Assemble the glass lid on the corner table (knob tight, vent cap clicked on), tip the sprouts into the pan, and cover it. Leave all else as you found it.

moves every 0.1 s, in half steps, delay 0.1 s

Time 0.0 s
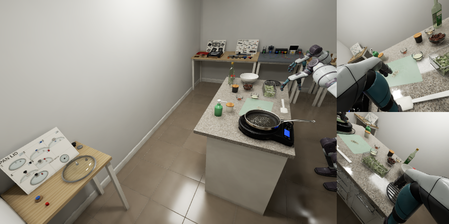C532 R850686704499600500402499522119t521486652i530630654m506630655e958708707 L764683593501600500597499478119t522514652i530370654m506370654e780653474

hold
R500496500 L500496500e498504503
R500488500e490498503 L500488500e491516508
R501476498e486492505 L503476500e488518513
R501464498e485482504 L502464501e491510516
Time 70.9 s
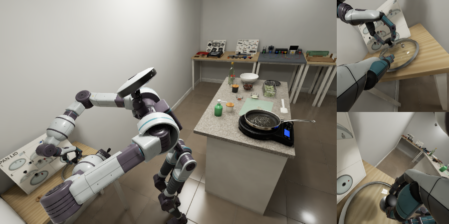C532 R295727460500600500549500587038t522528653i534586655m509587655e321636531 L341750439497600501600503494035t572372591i538322619m506310626e383647333

R497500500500502500500i500494500m500495500 Li501505504
Ri499499500m500494500 Lm501501500
R498502499500502500500m500494500
R498502499500516500500t500503500i499495499m500499499 Li501504505
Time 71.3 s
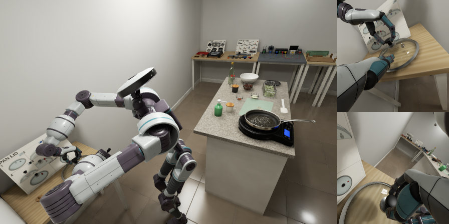C532 R295727460500600500550500586035t521526653i534583655m509581655e321636531 L341750439497600501600503494035t572372591i538323619m506310625e383647333

R498502499500556500500t501516497i499489497m500494497e501514508 Li501503504m501500500
R497502500500592500500t502528493i498484495m500488494 Li501504505
R497502500500612500500t503533490i498481494m499485494e507522540 Li501506506
R499502502500616500500
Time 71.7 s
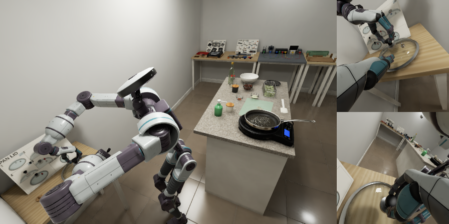C532 R295727460500600500582500557031t520529653i534581655m509580654e321639533 L341750439497600501600503494035t572372591i538323619m507310625e383646333

R500502503498616499500t505533490m499485494e516514575 Li501506507
R500502503498616499500 Li500506507m500500501
R500502503498616499500e531506601
R502502504497616500500 Li501505506m500502503
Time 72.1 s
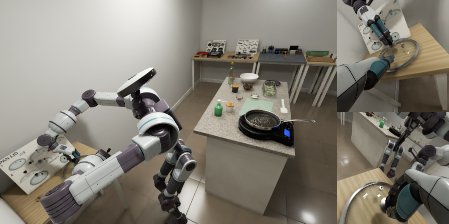C532 R294727460499600501598501480030t519529653i535580655m509579654e324642546 L341750439497600501600503494035t572372591i538323619m507310625e383647333

R502502504497616500500e548494616 Lm500501502
R502504504497614500500e549486607
R503504502496610499500
R503502502496602499500t508533490e549472585 Lm500502502
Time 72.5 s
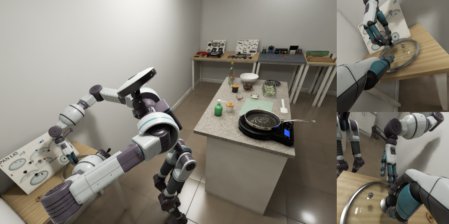C532 R294727460499600502555502416030t519529653i535580655m509579654e332641566 L341750439497600501600503494035t572372591i538323620m506310626e383647333

R506502502496588499500
R506504499497572500500
R506504499499562502500e521458526 Li500504504m500499499
R506504499500558500500 Lm500499498
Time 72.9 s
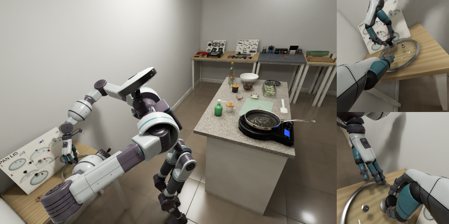C532 R294727461500600501499501400030t519529653i535580655m508579654e340634579 L341750440497600501600504494034t572372591i538323620m506312628e383647333

R507504498500554500500
R507504498500550500500e508464503
R507504498499546502500t509534490e507496508 Lm501499499
R507504498499546502500e510528523
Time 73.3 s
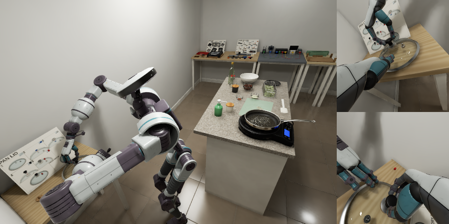C532 R294727461500600501463501407030t519529653i535580655m508579654e342625580 L341750439497600501600503494034t572372591i538323620m506311626e383647333

R505504496500548500500e507552520
R505504496500558500500e508572523
R505504496499566502500e503568512 Li501504504m500500501
R504504495499574502500 Li501503503
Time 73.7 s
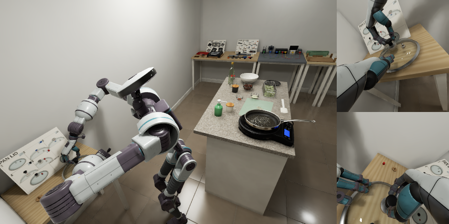C532 R294727461501600501432501426030t519529653i535580655m508579654e343633584 L341750440496600501600504494035t572372591i537324620m506310625e383647333

R504504495500582503500 Li502503504
R502504494502592501500e463522447 Li502503504
R502504494502602501500 Li502503504
R500504493502610501500e442514401 Lm500501500
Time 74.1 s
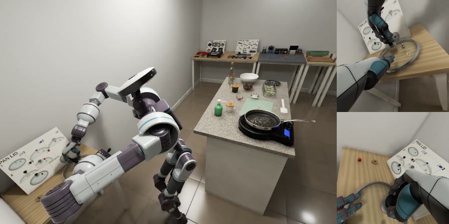C532 R294727461501600499403501477030t520529653i535580655m508579654e340641580 L341750440496600501600504494035t572372591i536323620m506310625e383647333

R502504491503614502500t505533490e438510386 Li503503503
R502502491504616501500e441504375 Li503502502m501500499
R500502493504616501500e450516380 Li503502502
R500504493504616501500e458510386
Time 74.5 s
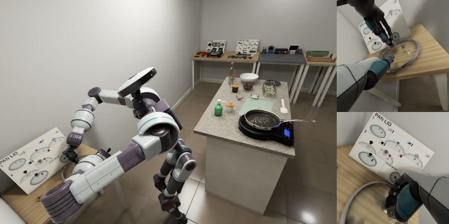C532 R294727461500600498415501553030t518529653i535580655m508580654e330644561 L341750439496600500600504495034t572372591i537323620m505312629e383647333

R500504493504614498500e464474388 Li503503503m502498496
R499504494504614498500e472432388 Lm501498495
R498502493504588498500e482434414 Lm502497494
R498502493503546500500 Li503503503m502497493
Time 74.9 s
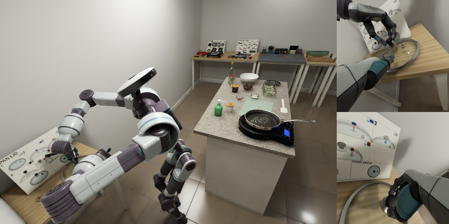C532 R295727461500600499478501598030t519529653i535580655m508580654e323639541 L341750439497600500600503495034t572372591i537323619m506311627e383647333

Lm501500496
Lm500501500
Lm499501503
Rt503523494i497487496m500489496 Lm499501504
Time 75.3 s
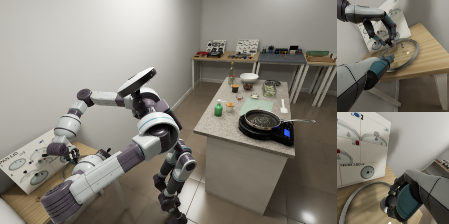C532 R295727460500600500489500599030t519530653i535581655m508580654e322635535 L341750439497600500600503495035t572372591i537322618m507310622e383647333

Rt501507499i499496499m500497499e500484493 Li504504505m499502504
R498502499500498500500t500499500i500501500m499500500 Lm500501502
Rm499500500e500476487 Lm500501502
Rt500499500m500500499 Lm500501502
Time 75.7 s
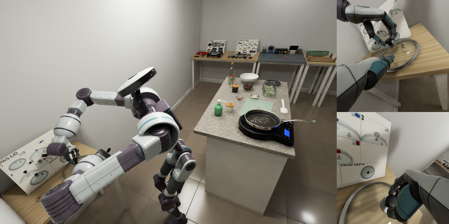C532 R295727460500600500489500599034t519528653i535583655m508581655e322633534 L341750439497600501600503495035t572372591i537322619m506311625e383646333

R498502499500498500500i500501500m501501500e500484493
R498502499501494498500t500497500i500503500m501503500 Lm501500501
R498502499500480500500t501494500i499508500m500509500 Li504504505
R500504497500462500500t502495500i499508500m500511500 Lm501499499
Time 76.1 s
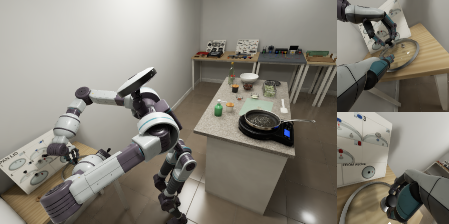C532 R295727460500600500485500599038t519526653i535585655m509584655e322630533 L341750439497600501600503495035t572372591i537322619m506311627e383647333

R498502499500430500500t502499500i499505500m500507500 Li504503504m501501501
R500500500498404499500m500502500 Li503506506
R500500503498390499500t501502500m500499500 Li503507507m501500500
R500500503497388500500e529478592 Li502509508m501498498
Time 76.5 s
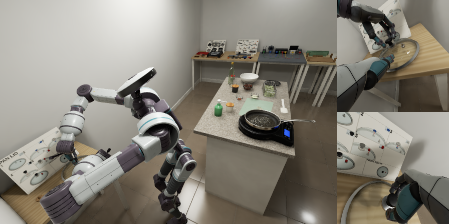C532 R295728459501600500438500578048t521524653i534592655m509593655e324627539 L341750439496600501600504495034t572372591i538323621m506311627e383647333

R499502502497388500500e535478599 Li503502501m500499499
R500500500497388500500 Li503501500
R500496500497386500500e550490616 Li504501499m499500499
R500502503496388499500e552492604 Li503501499m500500499
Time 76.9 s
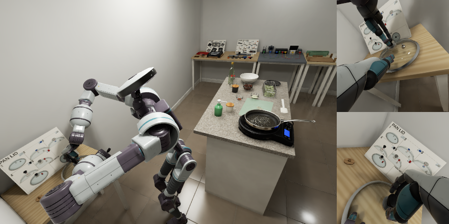C532 R295728459500600502401500512047t521525653i534592655m509592655e330623557 L340750439496600501600504495034t572372591i538325622m507310626e383647333

R498500503496394499500 Li503502499m500501500
R500500503496400499500e543486573 Li503501498
R499498502496416499500 Li503504501
R497498500494434498500e518464513 Li503500498m500501501e494490508
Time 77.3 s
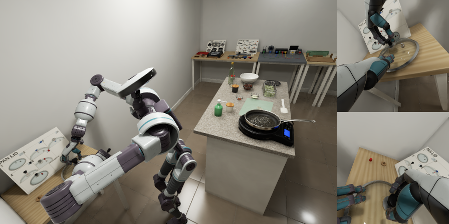C532 R295728460499600502418501442047t521525653i534592655m509592655e339621574 L341750439497600501600503495035t572372591i538323617m506311625e383647333

R497502500497448498500 Li503501501m500501502
R498500499497450498500 Li503497497
R500500500497454498500e498440463 Li502502504
R494498501498460499500e498462476 Li501503504
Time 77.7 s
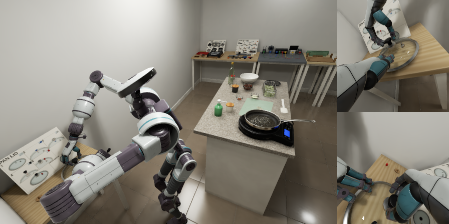C532 R295728460500600501446500416047t521525653i534592655m509592655e340612573 L341750439498600500600502494036t572372591i540321615m505310625e383646334

R494500501500466500500e498500499 Li500504505m501502502
R497502500500468497500e499546524 Li499504505m502501502
R499502502500468497500
R499504502498468499500e503584542 Li498504505m502501501e498498503
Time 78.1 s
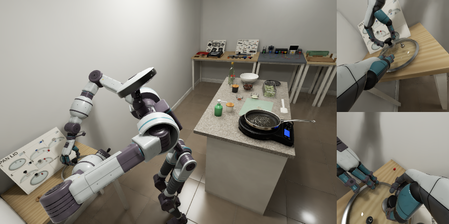C532 R295728460500600500468500405047t521525653i534592655m509592655e340611572 L341750439497600500600503494036t572372591i540321617m505310626e383646334

R497498500500468500500e503578535 Li498505506m502500500
R499502502500464500500 Li498502504m503500500
R499502502498450499500 Li499503504
R497502500498438499500 Li498504505m503500499
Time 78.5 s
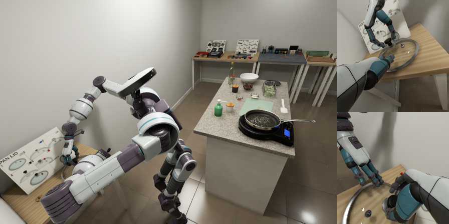C532 R295728460499600501492500400047t521525653i534592655m509592654e340626578 L341750439497600500600503494035t572372591i539322618m505311627e383647333

R497502500498430499500 Li498505505m503499498
R497502500501416498500e467540450 Li498505505m504499498
R497502500501402498500
R497502498501392498500e451522408 Li499504505m504498496
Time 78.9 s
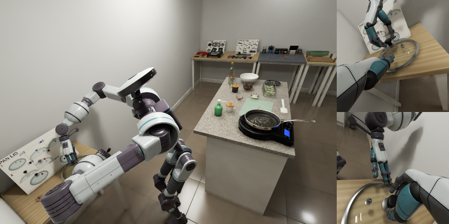C532 R295727460499600500544500410047t521525653i534592655m509592655e337638574 L341750439497600500600503494034t572372591i537323619m505312629e383647333

R498506499501390498500e450514394 Li499504505m504498495
R497502498503388500500
R497500498504388501500e459498389 Li499504505m504498494
R498502499504388501500e465488391 Lm503500497
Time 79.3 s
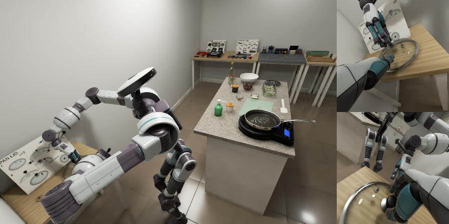C532 R295727460500600498594500466047t521525653i534592655m509592654e328642556 L341750439497600500600503494035t572372591i537323620m507311625e383647333

R497500498504388501500e471472396 Lm502500498
R497498498504386501500e478472406 Lm501500499
R497502500506386502500e485472421 Li501504504m499499500
R497502500505386504500 Li501503504m499501502
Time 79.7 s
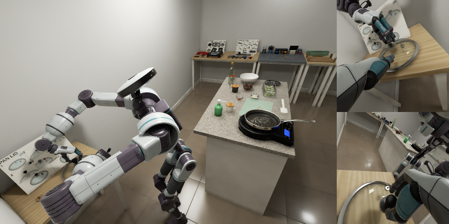C532 R295728460501600498591500542047t522524653i534592655m509592655e322638538 L341750439497600501600503494035t572372591i536322619m509310622e383647333

R497500500505392504500e496470459 Li501504504m498502504
R497500500503428502500 Li501503504m498501503
R497498500503468502500 Li502505505m498501503
R494502501 Li502503503m498502504
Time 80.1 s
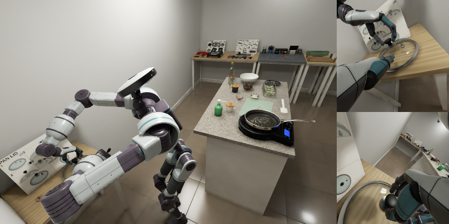C532 R295728460501600499550500587047t522524653i534592655m509592655e321634530 L341750439497600501600503494035t572372591i537322619m507310624e383647333

Lm499501503
Li502504504m500501502
Lm501500500
Li502505504m501499499
Lm501500500
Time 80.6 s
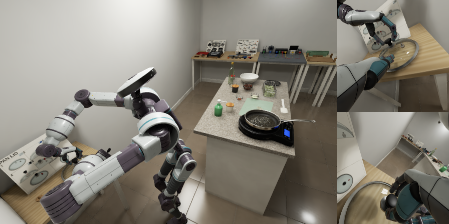C532 R295728460501600500549500587047t522524653i534592655m509592655e321634529 L341750439497600501600503494035t572372591i538322619m505311627e383647333

Li501505505m501500499
Li501506506m501499498
Li501505506m501500500
hold
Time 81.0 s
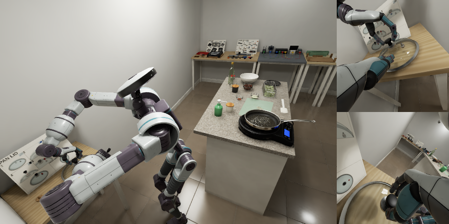C532 R294728460500600500549500587047t522524653i534592655m509592655e321634529 L341750439497600500600503494035t572372591i538323618m505310625e383647333

Lm502501501
Rt500503500i500495499m500497500 Li501505506
Rt500504500i500493499m500495500 Li501506507
R497502500500502500500t500504500m500495500 Li501505506
Rt500504500i500496500m500495500 Lm502500501
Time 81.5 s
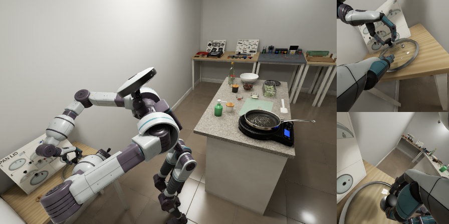C532 R295728460500600500549500587040t522527653i534586654m509588655e321634529 L341750439497600501600503494035t572372591i538323619m506310625e383647333

R499502502500502500500t500504500i500496500m500495500 Li501504505
Rt500499500i499501500m500495500
R499500502500502500500t500498500m500495500
R498502499500502500500t500506499i499498500m500498499 Lm501501501
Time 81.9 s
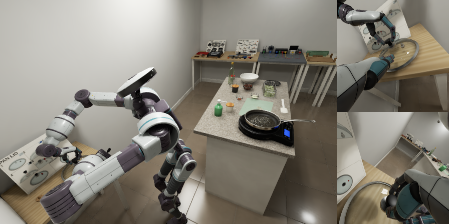C532 R294728460500600500550500587036t521527653i534585654m509583655e321634530 L341750439497600501600503494035t572372591i538323619m506310626e383647333

R498502499500522500500t501519496i499491498m500494497
R498502499500564500500t502523495i499489498m500492496e500514510
R499502502500600500500t502522495m500491497 Lm501500500
R499502502500614500500t503525493i499488497m500490496e506522545 Li500504504m501499499
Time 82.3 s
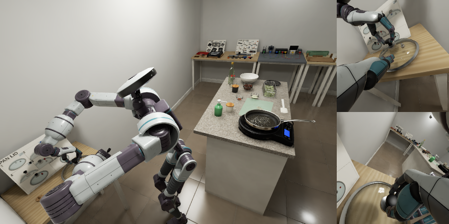C532 R294728460500600500572500569033t521530653i534584654m509582654e321635530 L341750439497600501600503494035t572372591i538323620m506310626e383647333

R500502503498616499500t503528492i498487496m499488495 Lm501499498
R500502503498616499500t504531491i498486496m499487495e517514578 Lm501499498
R500502503498616499500t504532490i498485496m499486495
R500502503498616499500m500487495e532506604 Lm501501501
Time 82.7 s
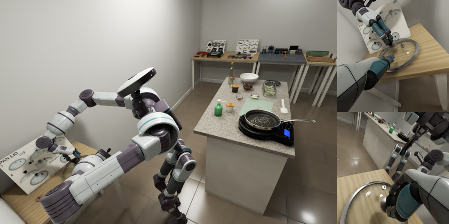C532 R294728460499600501600501496032t520530653i534583654m508581654e323639541 L341750439497600501600503494035t572372591i537323619m506309624e383647333

R503502502497616500500e540496613
R503502502497616500500 Li501505505
R503502502497612500500e549486607
R503502502497606500500t507533490e549476595 Lm501501502
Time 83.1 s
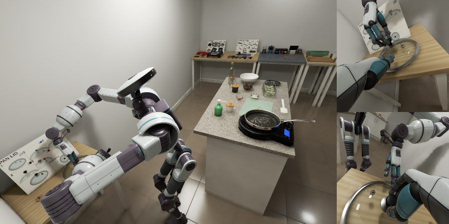C532 R294728460500600502566502425031t519530653i534582654m509581654e330638561 L341750439497600501600503494035t572372591i537323619m506310625e383647333

R504502501497598500500e545464577 Li501505506
R504502501496584502500 Lm501502502
R506504499496568502500e528452536 Lm501501501
R506504499497560500500 Li501504505m501501501
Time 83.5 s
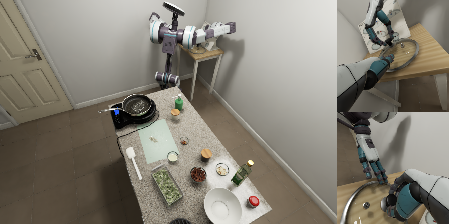C547 R607796873501600500415501553031t519530653i534582654m509581654e673700769 L562818848503600502436503424035t572372591i537323620m506310626e452715878

R496504498500556500500
R494504498500548500500t509533490e482422508 Le510494500
R494504498502540500500 Li501504504
R496504496500536500500e476436518 Li501503503
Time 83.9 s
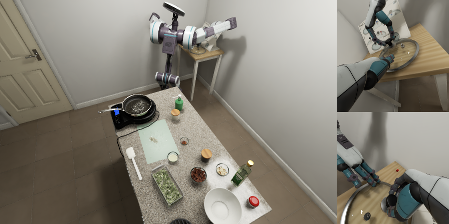C547 R607796873500600500440500580031t519530653i534582654m509581654e672687767 L562818848503600503436504424035t572372591i537323620m506310626e452715878

R494504496500536500500e488470508
R494504498500536500500e506510492 Li501504504
R494504498500536500500e520544480
R494504498500546498500e532586468 Le508492502
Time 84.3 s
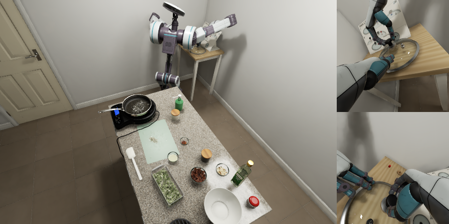C547 R607796873500600500462500593031t519530653i534582654m509581654e669680768 L562818848503600502436504424035t572372591i537323620m506310626e452715878

R496504500500562498500e532606470
R498504500502572498500t510533489m499487495 Li502503504m501501501
R496502500502582498500
R494504502502592498500
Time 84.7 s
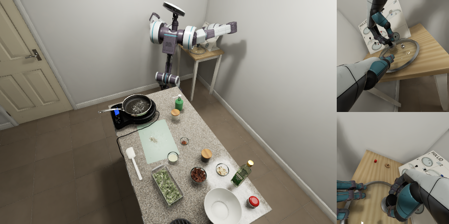C547 R607796873500600499505501600031t521530653i534583654m509581654e674697763 L562818848503600503436504423034t572372591i537323620m506311626e452715878

R494504504502600498500t507532490i497484495e470522580 Li502503503
R496502504500608498500
R496502504498612498500e446510612 Li503503503
R496504506498616498500e436506616
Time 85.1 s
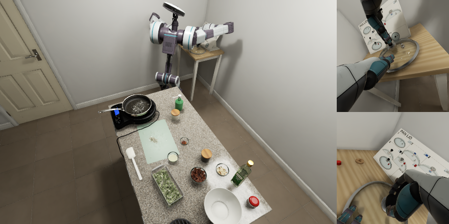C547 R607796872498600501569501572031t523531653i533584654m508581654e670702775 L562818848502600503436504423035t572372591i537323619m506311626e452715878

R496502506498616496500e432504612
R496502504496616496500e434516600 Lm501501500
R498504504496614496500e438520586
R498504504496614498500e436486578 Lm501501501
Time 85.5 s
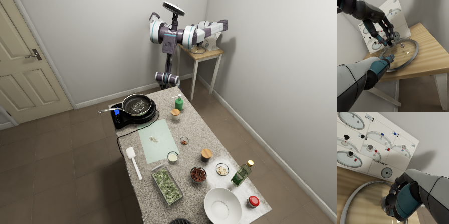C547 R607796873499600501600501500031t524531653i533584654m508581654e659704795 L562818848502600502436503423035t572372591i538322619m506311625e452715878

R500502504496594498500e446470560
R500502504496554498500t503532490
R502502504498518498500 Lm501502502
R502502502
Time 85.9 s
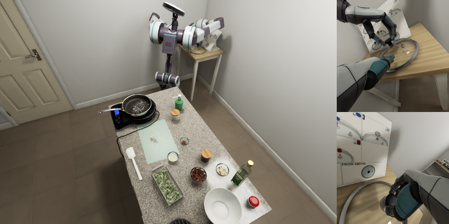C547 R606796873500600500586500449031t524531653i533584654m508581654e650702806 L562818848502600502436503423035t572372591i538322619m507311626e452715878

Li502504505
Rt502525492i498486496m500490496 Lm500502503
Rt501510498i499495499m500496499 Li501505505
Rt500499500i500501500m500501500 Li501504504m500501502
R502502502500498500500 Li501504505m501500500
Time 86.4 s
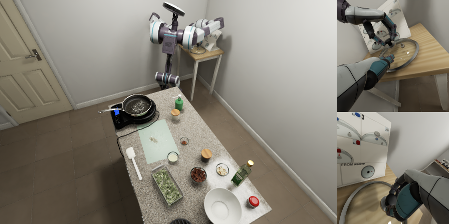C547 R606796873500600500586500449033t524530653i533585655m508581654e649702807 L562818848502600502436503423034t572372591i538323619m506312627e452715878

Rm500501500 Li501504505
R502502502500498500500t500500499i500501500m500501500 Lm501499500
R502502502500496500500t500498500i500502500m500502500 Li502505505
R502502504500484500500t500494500i500507500m500508500 Lm501499499
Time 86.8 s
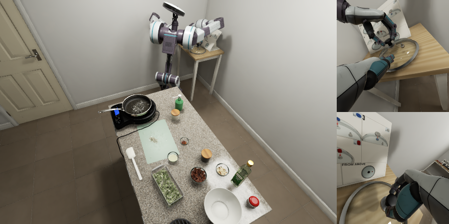C547 R606796873500600500587500450036t524528653i533587655m508583654e649702807 L562818848502600502436503423035t572372591i538322619m506311627e452715878

R504500506500466500500t498494500i500506500m501509500e506486492 Li502504504m501501501
R504500504500436502500t498497500i500503500m501506500 Li501505505
R502500500500408502500t498500500i500499500e532468458 Lm501500499
R502500498500392500500t499502500e542462442 Lm501498498
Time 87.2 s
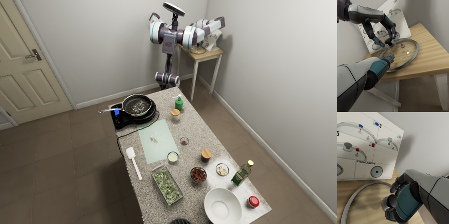C547 R607796874500600500598500480049t522523653i533592655m509592654e651699805 L562818848502600502436503423035t572372591i538322619m506311627e452715878

R500500498500388500500m500499500 Lm501499498
R500500500502388502500e556476414
R500502498502388504500
R500500498502386504500e558486396
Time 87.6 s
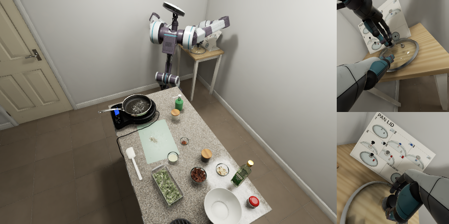C547 R607796874501600499584500554046t522525653i533591655m509591654e660693792 L562818848502600502436503423035t572372591i538323619m506310624e452715878

R502502498502388504500 Li501505506m502501501
R502500500502392504500e544490404
R502496500502398504500
R500498500502412504500e516472452 Lm501502502
